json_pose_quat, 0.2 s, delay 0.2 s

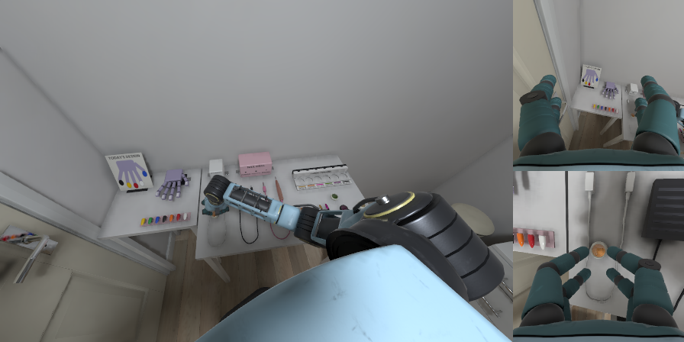R 503 -80 877, 29 10 -95, -32 -93 -19, 23, tips 19 -20 131, 19 19 131, -19 20 131, -19 -20 131. L 437 318 1331, 88 -31 -37, -27 -95 14, 112, tips 19 66 131, 19 -66 131, -19 -66 131, -19 66 131. Base. Head -33 50. Camera 118 -40 1535, 54 -35 -76, -54 -84 0
{"right": {"position": [0.503, -0.080, 0.877], "rotation": [0.075, -0.973, 0.174, -0.134], "gripper": 0.023, "thumb": [0.019, -0.020, 0.131], "index": [0.019, 0.019, 0.131], "middle": [-0.019, 0.020, 0.131], "ring": [-0.019, -0.020, 0.131]}, "left": {"position": [0.437, 0.318, 1.331], "rotation": [0.137, 0.823, -0.076, 0.546], "gripper": 0.112, "thumb": [0.019, 0.066, 0.131], "index": [0.019, -0.066, 0.131], "middle": [-0.019, -0.066, 0.131], "ring": [-0.019, 0.066, 0.131]}, "base": [0.000, 0.000, 0.000], "head": [-0.568, 0.870]}

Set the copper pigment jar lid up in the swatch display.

{"right": {"position": [0.505, -0.075, 0.863], "rotation": [0.085, -0.971, 0.169, -0.144], "gripper": 0.032, "thumb": [0.019, -0.024, 0.131], "index": [0.019, 0.024, 0.131], "middle": [-0.019, 0.024, 0.131], "ring": [-0.019, -0.024, 0.131]}}
